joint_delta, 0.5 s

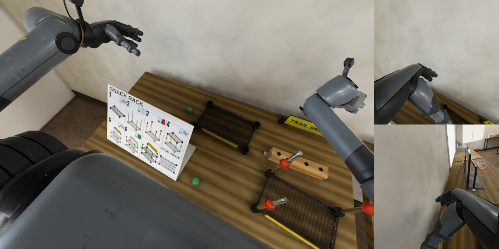R joints 44 35 -49 74 3 -76 152, 762 -268 298, 72 11 -68, 7 -99 -9, 96, tips 17 -13 122, 29 104 124, 6 107 125, -18 107 121. L joints -40 65 42 132 82 -44 74, 475 408 465, 43 -72 -54, -80 -59 16, 96, tips 17 13 122, 29 -106 124, 6 -107 125, -18 -107 121. Torso joints 891. Base. Camera 110 32 781, 47 25 -85, 47 -88 0

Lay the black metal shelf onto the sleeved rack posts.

R429487527578575535510500t500500500i500502500m500500501r500500500 L640663207455335521790500t500500500i500500500m500500500r500500500 B500500500
